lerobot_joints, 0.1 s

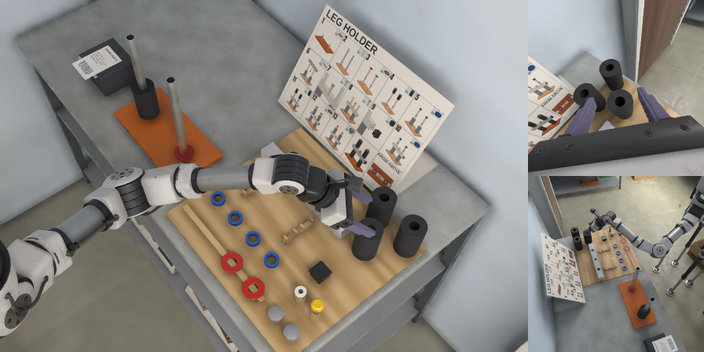R joints -24 65 64 89 126 66 -10, 905 -260 947, 54 -51 -67, -69 -73 0, 71. Torso joints 627. Camera 324 -583 2039, 37 41 -83, 74 -67 0
{"j1.pos": -23.9, "j2.pos": 65.4, "j3.pos": 64.0, "j4.pos": 88.8, "j5.pos": 125.5, "j6.pos": 65.6, "j7.pos": -10.1, "grip.pos": 65, "t1.pos": 627.1}

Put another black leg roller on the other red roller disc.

{"j1.pos": -22.0, "j2.pos": 65.0, "j3.pos": 64.6, "j4.pos": 85.4, "j5.pos": 125.8, "j6.pos": 63.2, "j7.pos": -8.7, "grip.pos": 65, "t1.pos": 627.1}
